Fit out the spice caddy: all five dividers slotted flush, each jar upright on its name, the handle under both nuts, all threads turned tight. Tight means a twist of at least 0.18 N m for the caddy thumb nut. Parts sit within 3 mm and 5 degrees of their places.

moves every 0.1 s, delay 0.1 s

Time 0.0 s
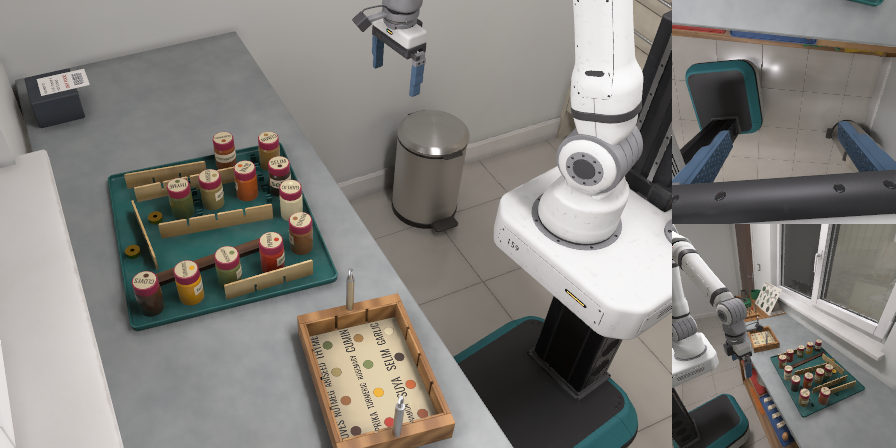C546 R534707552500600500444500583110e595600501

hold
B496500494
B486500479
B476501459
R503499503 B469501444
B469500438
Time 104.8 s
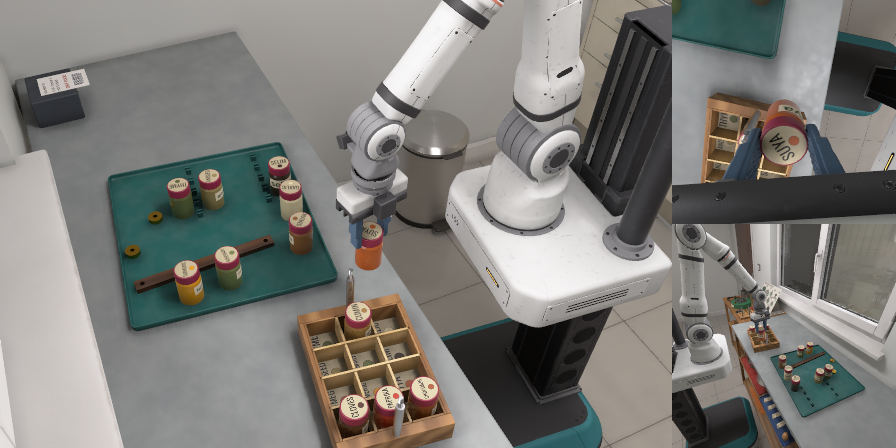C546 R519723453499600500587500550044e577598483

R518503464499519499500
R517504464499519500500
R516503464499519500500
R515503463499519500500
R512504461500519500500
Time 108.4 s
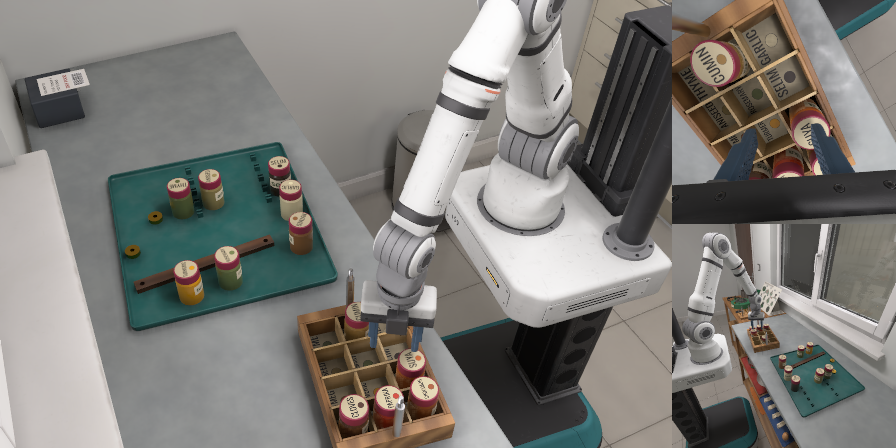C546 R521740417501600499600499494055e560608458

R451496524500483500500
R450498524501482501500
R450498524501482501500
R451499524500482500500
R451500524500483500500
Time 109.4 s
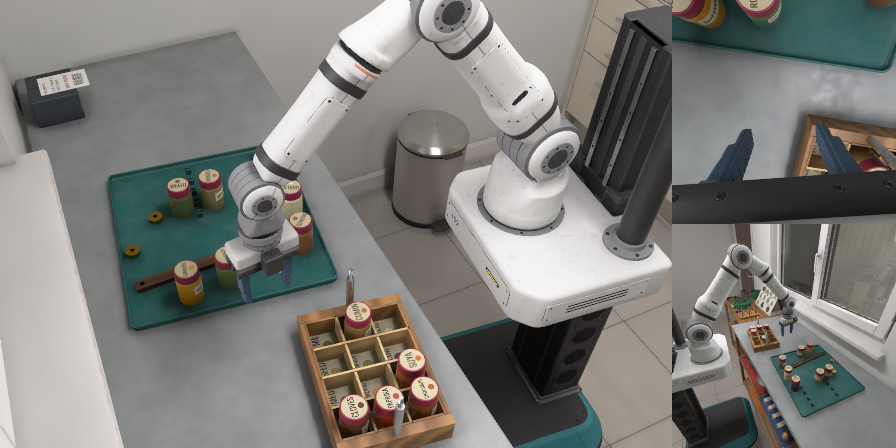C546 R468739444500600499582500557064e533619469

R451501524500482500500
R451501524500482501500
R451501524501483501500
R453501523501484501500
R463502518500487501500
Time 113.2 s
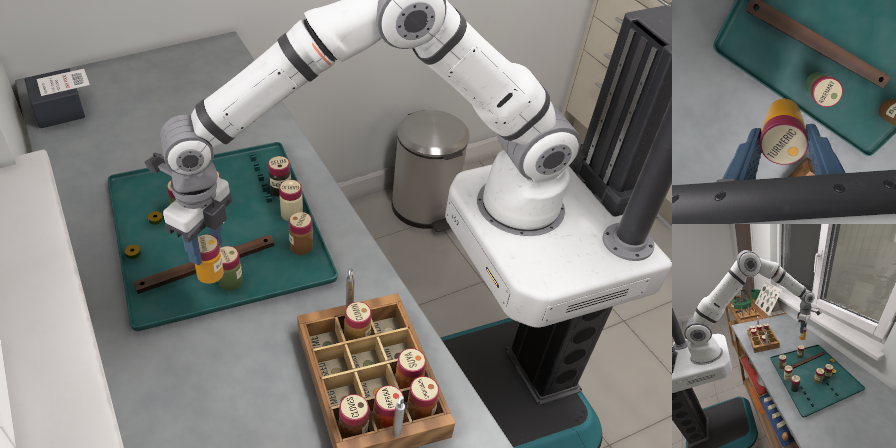C546 R450726451500600500553500585044e526623473

R547495471
R547497471
R547499472
R548501472
R548501471500499500500
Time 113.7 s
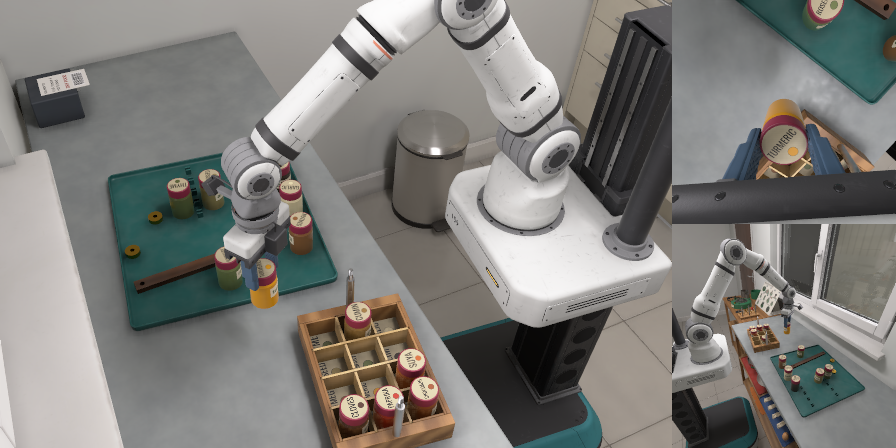C546 R478724433500600500553500585044e545611468

R547502471
R546503471
R547504472
R547504472
R547504472
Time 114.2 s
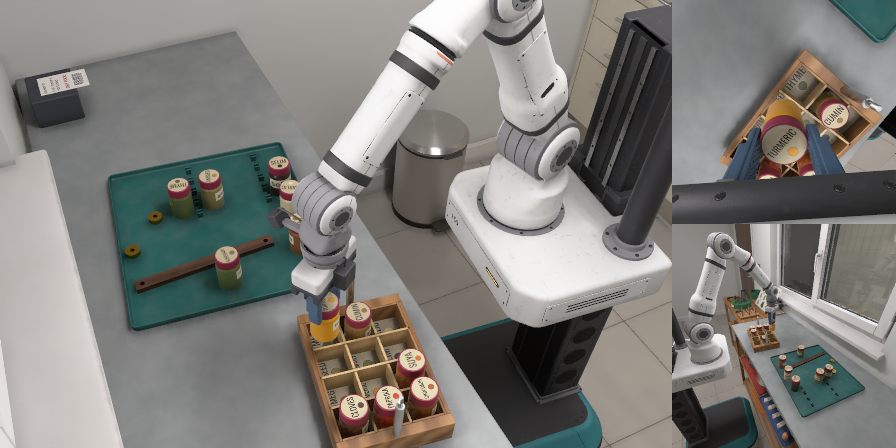C546 R503726418500600500552500585044e558607463

R544504473
R535504478
R525503484
R513501492
hold
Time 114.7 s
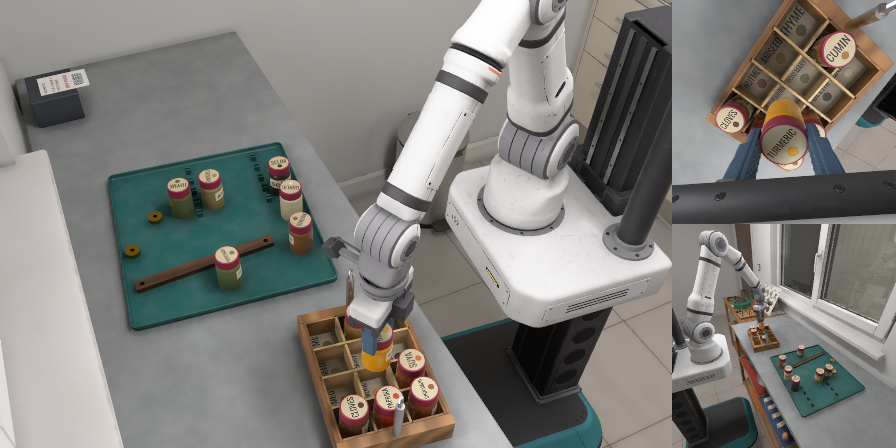C546 R520728407500600500552500585044e564606459

hold
hold
R499509500
R499520499
R499527499
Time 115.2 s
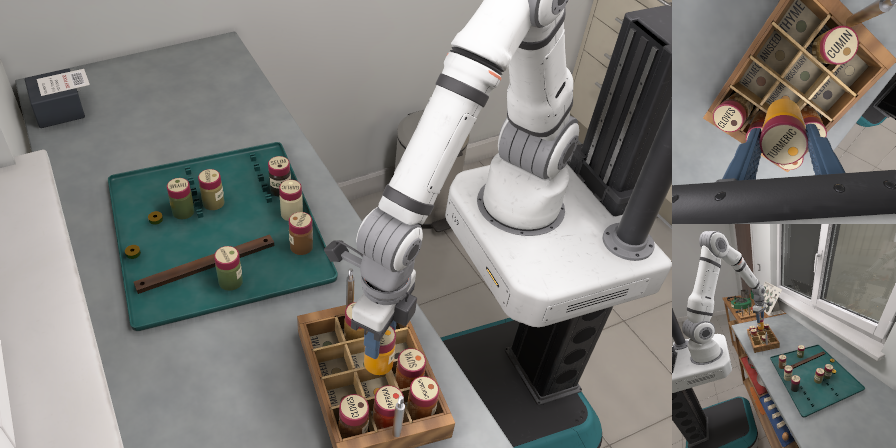C546 R520732407500600500552500585044e562608457

R500529500
R501530501499500500500
R500529500
R500524500
R500518500
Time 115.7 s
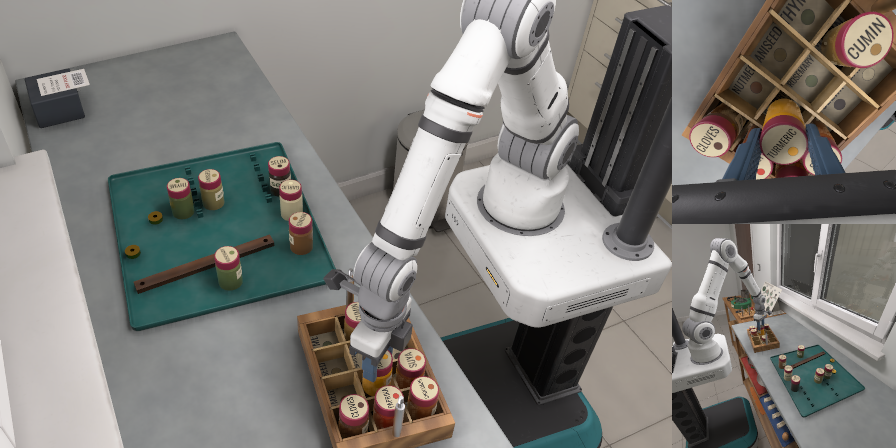C546 R519747407500600499552500585044e556613450

R501513500
R500509500500500500511
R500504500
hold
hold
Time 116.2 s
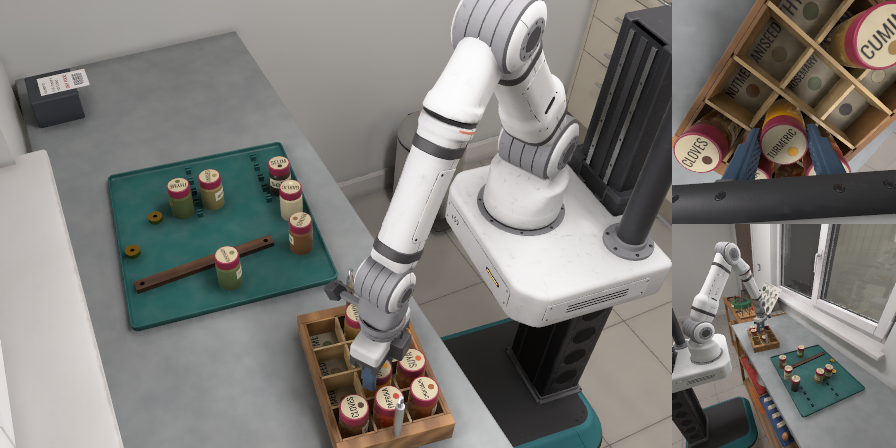C546 R520752407500600500552500585055e553616446

R500500500
hold
hold
R498487501500498500500
R496474503500496500500
R490471508500490500500
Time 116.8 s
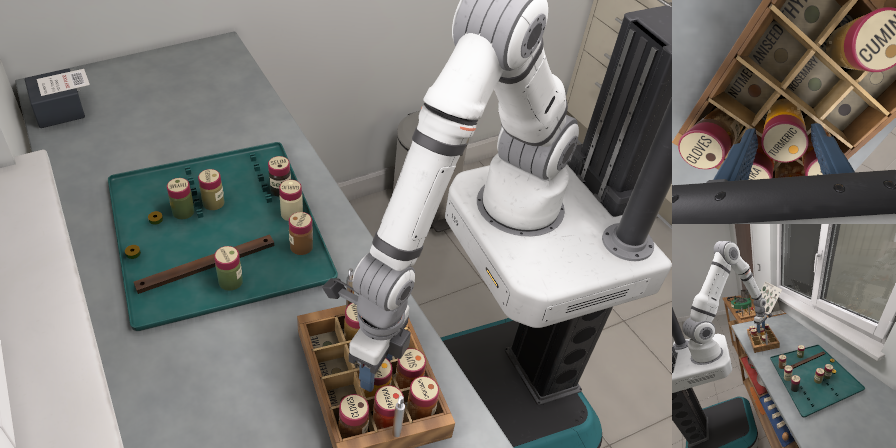C546 R519747407500600499550500587055e555613450

R483477512500485500500
R480484514500482500500
R481488516500481500500
R482491517501481500500
R482494517501481500500
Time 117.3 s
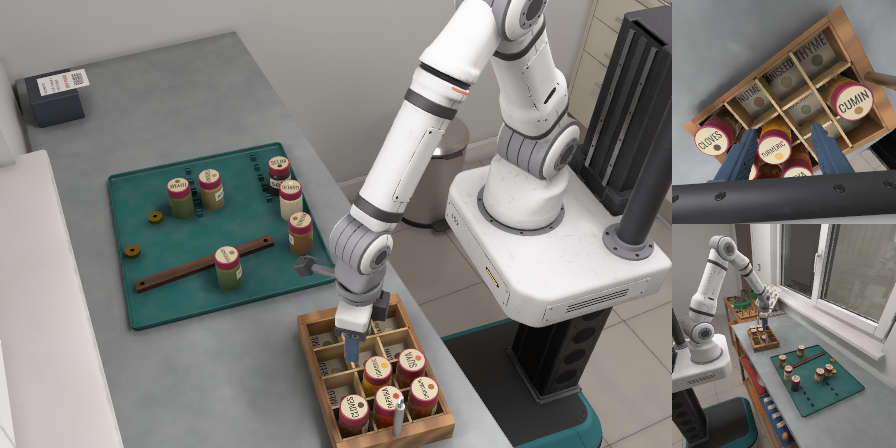C546 R509738415500600499519501598055e555610458

R483496518500481500500
R485496520500481500500
R486496521500481501500
R486497521500481501509
R488498521500481500500
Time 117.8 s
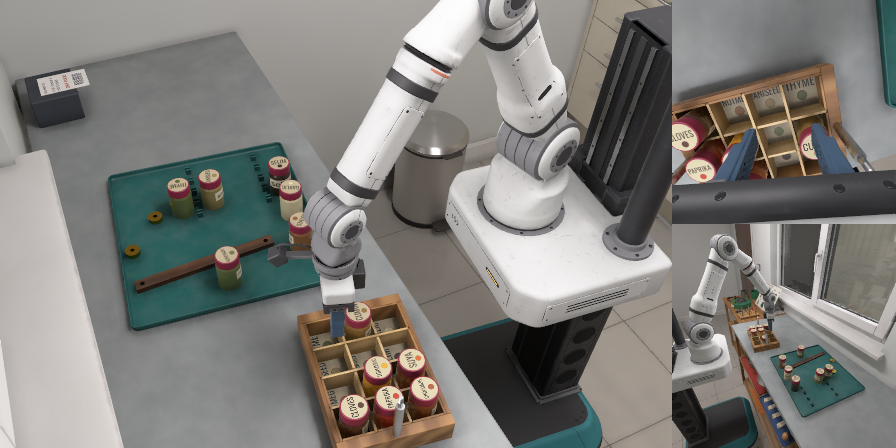C546 R501736426500600499483501599057e552609463

R489499522501481500500
R490499522501481500500
R490499522500481500500
R491499523500481500500
R493500524500481500500
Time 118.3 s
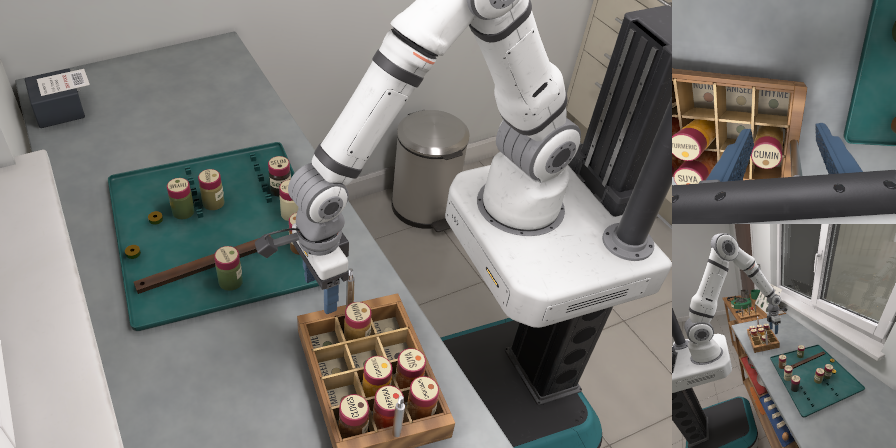C546 R496735437500600499452501588064e551608468

R494500524500481500500
R494501524500482501500
R494501524501482501500
R495501524501481500500
R496501524500481500500
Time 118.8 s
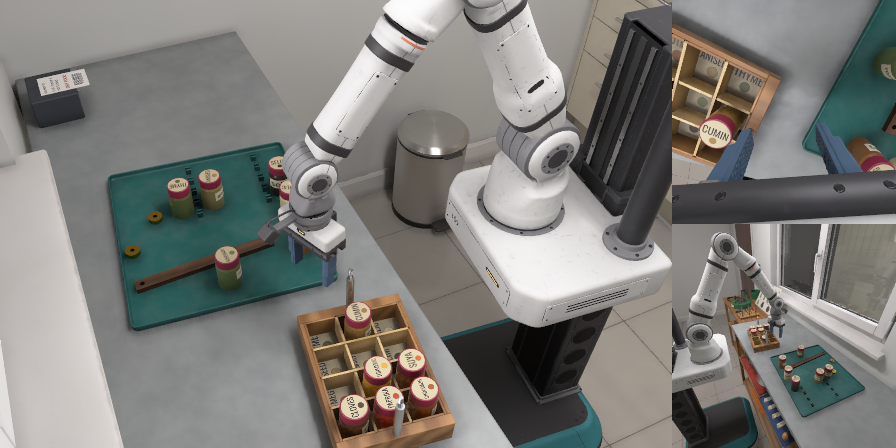C546 R492736450500600499425500566064e550608473

R496501525500481500500
R496501525500481500500
R496501524501481500500
R497502524501481500500
R497502525500481500500
